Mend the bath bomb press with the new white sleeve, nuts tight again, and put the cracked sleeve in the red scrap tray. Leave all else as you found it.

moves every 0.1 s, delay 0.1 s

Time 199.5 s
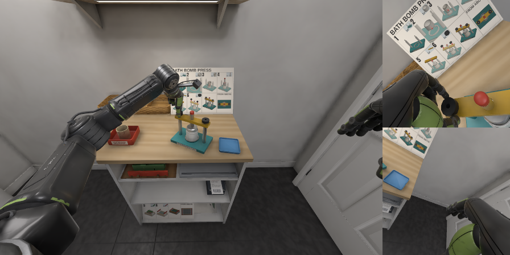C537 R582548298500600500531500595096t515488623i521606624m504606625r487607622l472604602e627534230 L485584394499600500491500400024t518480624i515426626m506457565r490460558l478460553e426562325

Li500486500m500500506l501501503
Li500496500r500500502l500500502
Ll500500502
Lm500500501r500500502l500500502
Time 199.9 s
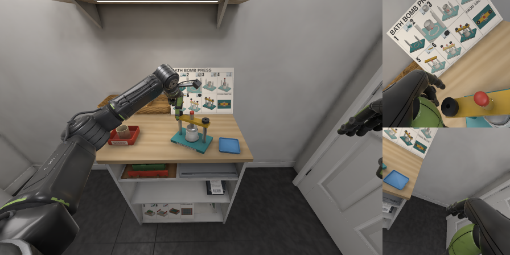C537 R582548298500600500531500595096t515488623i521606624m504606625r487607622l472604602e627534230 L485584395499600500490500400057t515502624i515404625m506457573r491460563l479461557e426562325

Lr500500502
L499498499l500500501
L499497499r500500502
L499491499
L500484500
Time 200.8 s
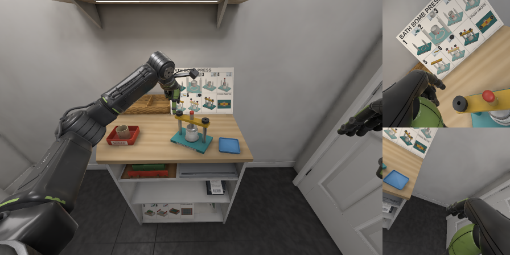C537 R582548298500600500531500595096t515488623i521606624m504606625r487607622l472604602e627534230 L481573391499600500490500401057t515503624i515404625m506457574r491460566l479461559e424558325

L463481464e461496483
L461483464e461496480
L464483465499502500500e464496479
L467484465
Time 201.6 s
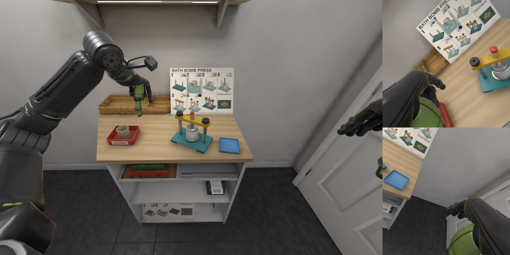C537 R582548298500600500531500595096t515488623i521606624m504606625r487607622l472604602e628534230 L456561365500600500486500401057t515503624i515404625m506457574r491460566l479461559e398555311

hold
hold
hold
hold
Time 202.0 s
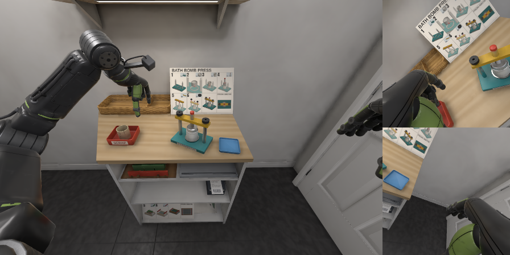C537 R582548298500600500531500595096t515488623i521606624m504606625r487607622l472604602e627534230 L455561365500600500486500401057t515503624i515404625m506457574r491460566l479461559e397555310

hold
hold
hold
hold
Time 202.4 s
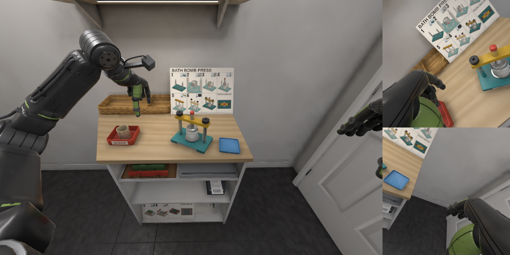C537 R582548298500600500531500595096t515488623i521606624m504606625r487607622l472604602e627534230 L455561365500600500486500401057t515503624i515404625m506457574r491460566l479461559e397555310

hold
hold
hold
hold
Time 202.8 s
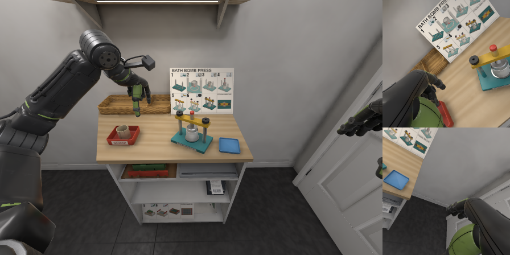C537 R582548298500600500531500595096t515488623i521606624m504606625r487607622l472604602e627534230 L455561365500600500486500401057t515503624i515404625m506457574r491460566l479461559e397555310

done
